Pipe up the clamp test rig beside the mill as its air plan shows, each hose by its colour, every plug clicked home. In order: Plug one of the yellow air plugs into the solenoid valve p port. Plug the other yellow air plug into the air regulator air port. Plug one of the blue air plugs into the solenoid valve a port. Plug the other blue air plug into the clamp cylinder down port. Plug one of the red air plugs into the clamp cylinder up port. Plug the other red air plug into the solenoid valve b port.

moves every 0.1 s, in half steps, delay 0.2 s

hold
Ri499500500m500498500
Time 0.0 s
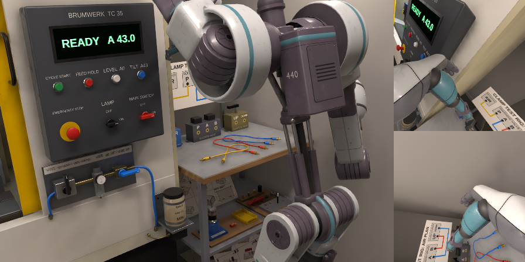C517 R625564701421504561558537573119t521486652i530630654m506630655e636635568 L490533626485544589599501516119t521513652i530370654m506370654e455438545

Ri497500500m500476498
Ri494500500m501446482
Ri493500499m502435454
Rm502454449
Rm502481465
hold
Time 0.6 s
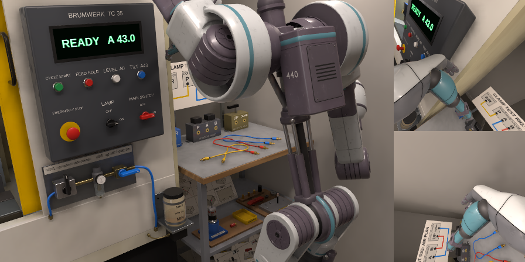C517 R625564701421504561558537573089t521486652i523627654m507564621e636635568 L490533626485544589599501516119t521513652i530370654m506370654e455438545

Rm500498492
Ri499499500m500500494
R498502500499496496500t500503501i499496501m500500496 L505500495497500494500e479510495
R498506500499490490500t500507501i500494500 L513498488492500487500e448528489
R490518499498484482500t500510501i500493499 L518496480487502477500e434534474
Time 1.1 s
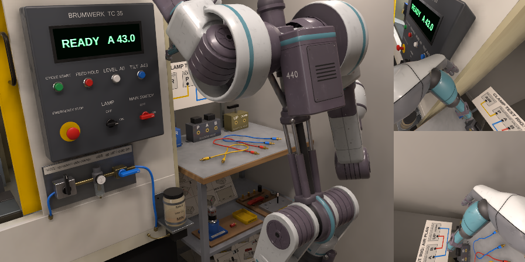C517 R625564701420504560557537573082t521486652i521623655m508555593e636635568 L490533626485544589599501516119t521513652i530370654m506370654e455438545

R479532497499480476500t500510500i500492499 L523492475484502470500
R467554494498478472500t500510500i500492499 L526494470481504466500
R459570493500476472500t500510500i500491500 L530492470481504464500
R453580494500476472500t500511500i500490495 L530494470479504464500
R447586495500478472500t500510499i501490490 L528496470479502464500
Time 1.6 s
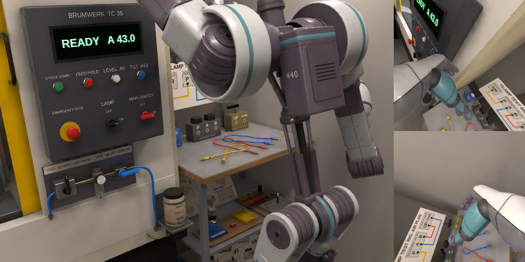C517 R620573700414521547551528581060t522501653i521610654m508554593e646632565 L497532620498557582597480516119t521514652i530370654m506370654e441443538

R445588495500480472500t500510493i502491485 L527496472479504464500e456520457
R445588495501482474500t502511485i503491486 L527496472479504464500
R447586495503482473500t502510482i502491491 L528494470481504462500
R447586493502480471500t502507487i502491496 L528496470479504462500
R451576494504480469500t500507494i500497499 L527498472479504464500
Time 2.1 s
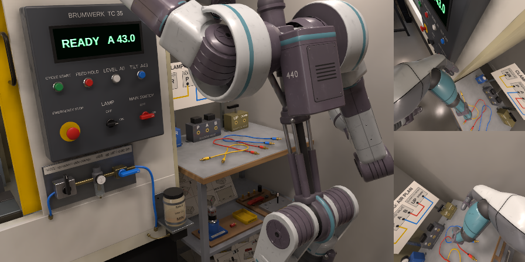C517 R606596698415542532541515590033t523520642i524592637m508554593e651631558 L505532612519567571586454520119t521514652i530370654m506370654e430448528

R459564497506482469500t500508498i500497500 L527498472479504464500
R473544497507484473500t500500502i500498500m500500499 L525498477482502468500e469532480
R486522498505488477500t500504500i501491497m500500497 L520498481486502474500e474524485
R496508499502492486500t500501499i500499500m500500501 L515500488492502483500
Ri500499500m500500501
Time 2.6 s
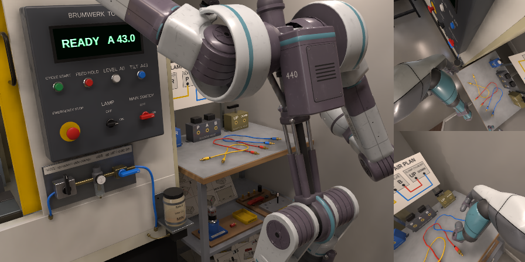C517 R596614696424561521528502596021t524528634i525584635m508554592e656629557 L513532604541569560570434528119t521514652i530370654m506370654e420457521

Rt501507497i501496499m500500499 L500502500498502498500
Rt500501500i500502501m500500501
Rt500500501m500500501
hold
B499500501
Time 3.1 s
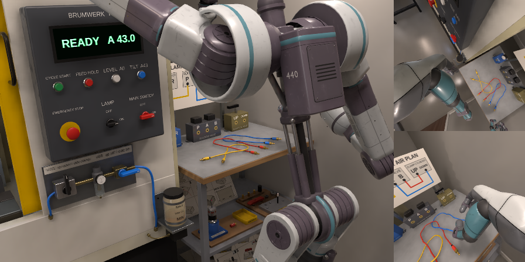C517 R596614696426565520526500597014t524533632i526582634m508554593e658627558 L515531603545568557567432529119t521514652i530370654m506370654e418459520

B495497508
B488491521
B480485536
B473479549
B466474560
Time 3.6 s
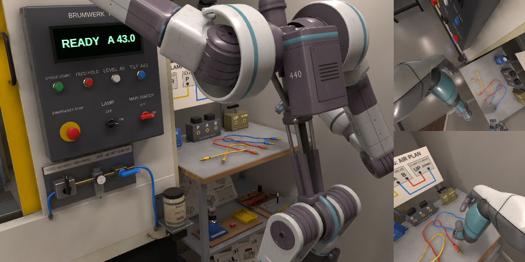C517 R591614696426565517522500598017t524532633i526584635m508554593e659627560 L513532600543568559565431532119t521514652i530370654m506370654e420459516

B462470569
B459468575
B457467578
L500502502 B457466578
B459467575
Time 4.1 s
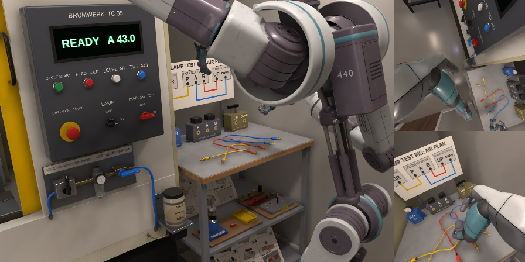C517 R570614691424565499499500600017t524532633i526584635m508554593e666627574 L517531580528568568556431546119t521514652i530370654m506370654e442459478

B462470570
B467474561
B472479550
B479485538
B487491524
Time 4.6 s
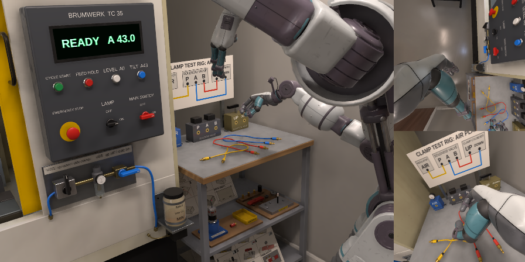C517 R549614681426564480474500597017t524532633i526584635m508554593e671627592 L525531560510568572543431558119t521514652i530370654m506370654e479460442

hold
hold
hold
hold
hold
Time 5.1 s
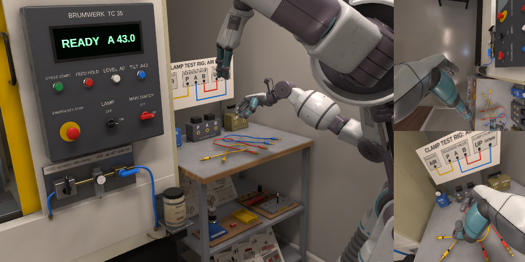C517 R544614678427565476469500595017t524532633i526584635m508554593e671627597 L527531556506568573540432561119t521514652i530370654m506370654e491459433

hold
hold
hold
hold
R483510492501496496500
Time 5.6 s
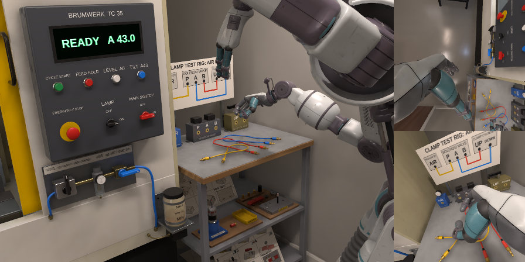C517 R544614678427564476469500595017t524532633i526584635m508554593e671627597 L527531556506568573540432561119t521514652i530370654m506370654e491459433

R468522484503492490500
R448538474504490487500
R435548468505490489500
R427556463505490491500
R429560463503492492500
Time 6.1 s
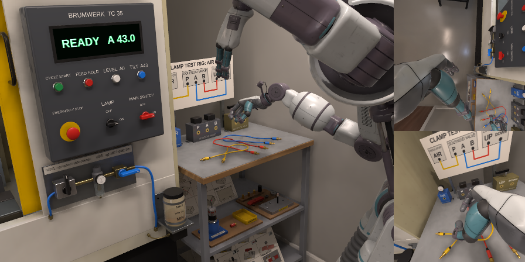C517 R536620674433570474464500593017t524532633i526584635m508554593e668627600 L527531556506568573540432561119t521514652i530370654m506370654e491459433

R433564466503492492500
R435566468505492491500
R442572471505492491500
R450576474505492491500
R467568482503494494500
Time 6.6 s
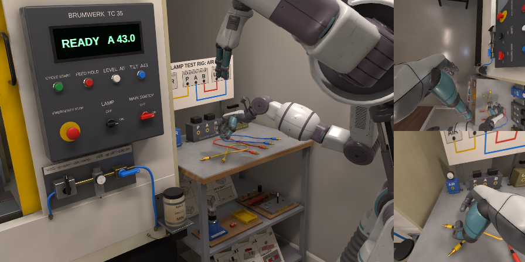C517 R519636665441575471456500590017t524532633i526584635m508554593e658630599 L527531556506568573540432561119t521514652i530370654m506370654e491459434

R483552490503496494500
R494528497
hold
hold
hold
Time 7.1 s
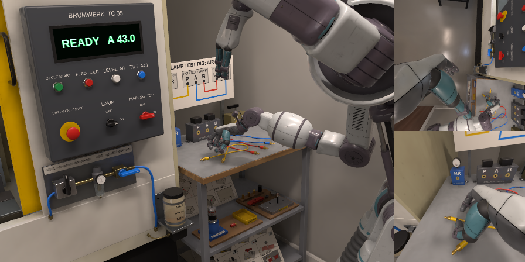C517 R513650662446579471453501588017t524532633i526584635m508554593e652632598 L527531556506568573540432561119t521514652i530370654m506370654e491459433

R486512498
R471522494
R463530493
R467530494
R475530495
R485526496
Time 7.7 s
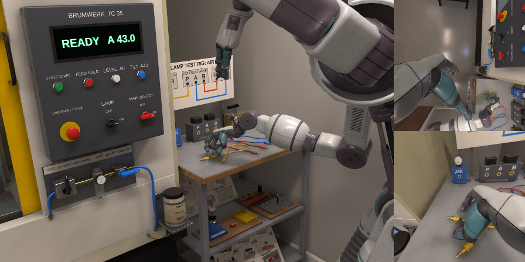C517 R508653661446579470453501588017t524532633i526584635m508554593e648633597 L527531556506568573540432561119t521514652i530370654m506370654e491459433

R494520499
R498516498
R500510500
hold
hold
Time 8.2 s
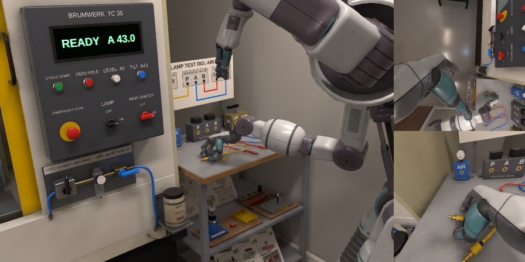C517 R505660661446579471453501588017t524532633i526584635m508554593e645634596 L527531556506568573540432561119t521514652i530370654m506370654e491459433

hold
Rt499500500i499500500
hold
R502504500t499502500i500499500
R503504494t499505500i500495500
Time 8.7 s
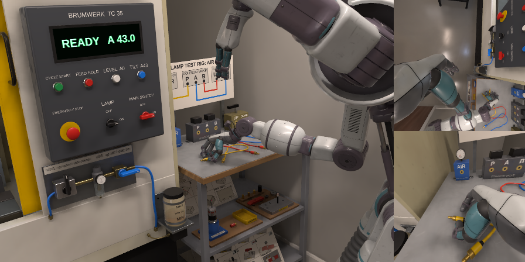C517 R505660661446579471453501588017t525532633i526584635m508554593e645634596 L527531556506568573540432561119t521514652i530370654m506370654e491459433

R507504489
Ri500495500
Ri500496500
Ri500496500
Rt499501500i500496500
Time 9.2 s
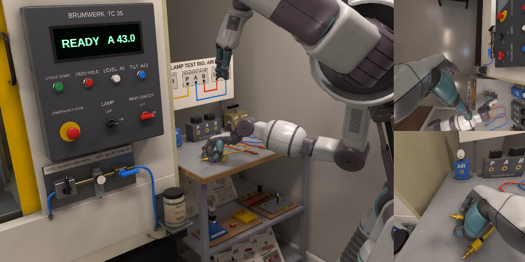C517 R505660659446579471453501588009t525538633i526579635m508554593e646634594 L527531556506568573540432561119t521514652i530370654m506370654e491459433

Rt499497500i500496500
R500504500i500496501
Rt499497501i500496501
Ri501495500
Ri501495500
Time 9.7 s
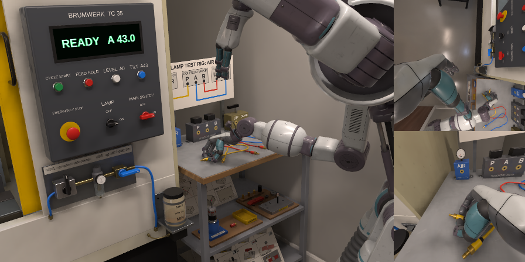C517 R505660659446579471453501588007t525537632i527573635m508554593e646634595 L527531556506568573540432561119t521514652i530370654m506370654e491459433

Ri501495500
Ri500495500
Rt500507498i501494496m500500498
Rt501515494i503487491m500499496
Rt502522491i504482487
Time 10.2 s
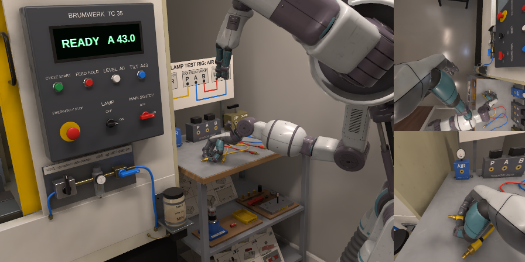C517 R505660659446579471453501588004t525536633i528566636m508554593e646634595 L527531556506568573540432561119t521514652i530370654m506370654e491459433

Rt502521491i504482488m500500496
Rt502521491i504481488m500500496
Rm500500496
R500494502m500500496
R501480504
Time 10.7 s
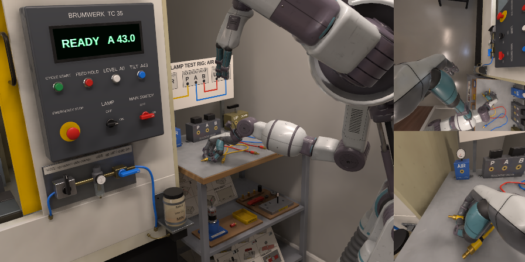C517 R505660659446579471453501588001t525539632i528566635m509554587e646634595 L527531556506568573540432561119t521514652i530370654m506370654e491459433

R501466510500510500500t502519491i504482488m500500496
R502458518500526500500t501515494i503485491m500500496
R505462524500538500500t501511496i502489494
R504464530502542500500t502513495i503487492m500501497
R505472538502542498500t502515493i503485490e450514460
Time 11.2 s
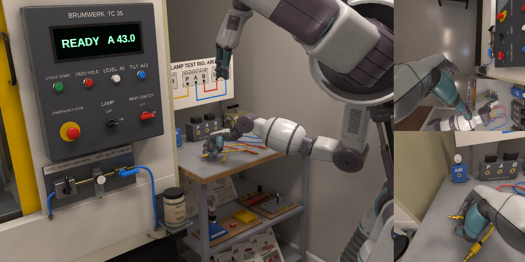C517 R506654662444579475460501592000t524539633i528566636m509554581e644635592 L527531556506568573540432561119t521514652i530370654m506370654e491459433

R504478544502542498500t503517492i504484489m500501499e460506485
R505482552502542498500t503519491i504482488e466500502
R505486556502542500500t503521490i504480486e465496511
R503486558502542500500e454496506
R503492558502542498500e454494516
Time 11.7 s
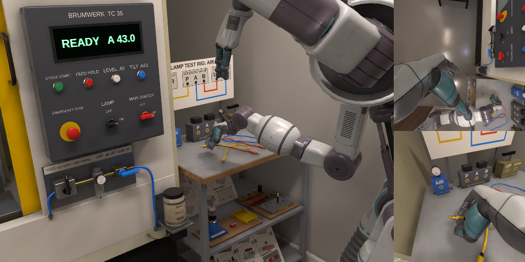C517 R507647672439579497495501600001t524539633i528566636m509555579e633638584 L526531556506568573540432561119t521514652i530370654m506370654e491460433

R502496560502544498500e450492519
R502498564502544498500e446490521
R500500564502542498500e448484533
R498504565502542498500e444482532
R498504563502542498500e430482521
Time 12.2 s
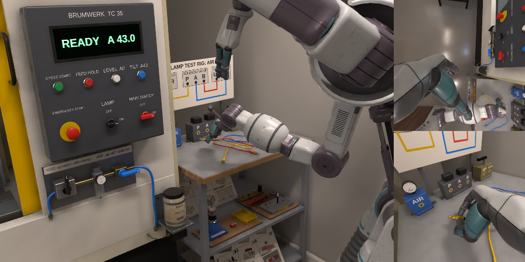C517 R508645689442579519532500595001t524539633i528566636m509556579e621637588 L527531556506568573540432561119t521514652i530370654m506370654e491459433

R496506559500542498500e426478520
R493510555500542498500e429472529
R491510554502542498500e434466539
R490514550502542498500e428464534
R488516546500542498500e417462525
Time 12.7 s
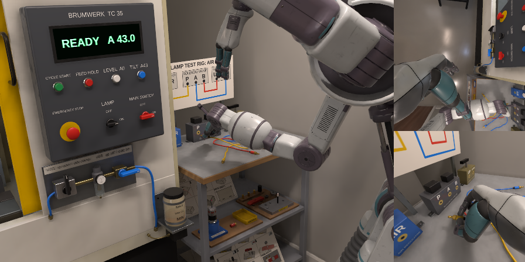C517 R507647705453579539563500577001t524539633i528566636m509556579e605631595 L527531556506568573540432561119t521514652i530370654m506370654e491459434

R487514536500536498500e422462520
R485510526500524498500
R490506515500514498500
R497504506500506500500
Rt502517492i503483489m500501499
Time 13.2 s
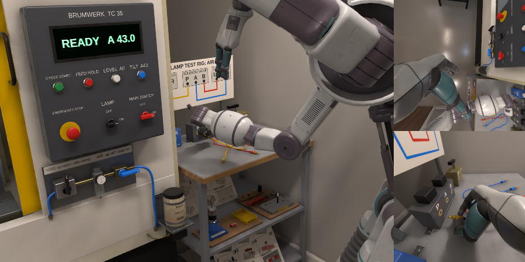C517 R505650717468580551584499554001t524539633i528566636m509556579e588622602 L526531556506568573540432561119t521514652i530370654m506370654e491459434

Rt502513494i502487492m500501498
Rt502510496i502490494
R499498506m501500500
R496496515m500500501
R495494523
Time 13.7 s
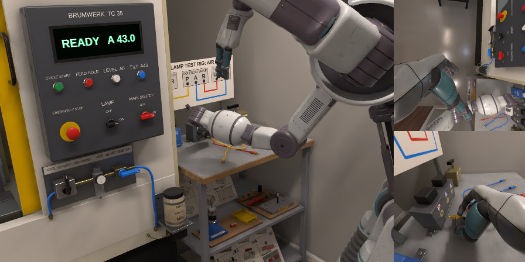C517 R505651717469580552586499552002t524539633i530566637m509557577e586621602 L527531556506568573540432561119t521514652i530370654m506370654e491459433

R495496525
R495496521
R494498513
R493498509
R495498507
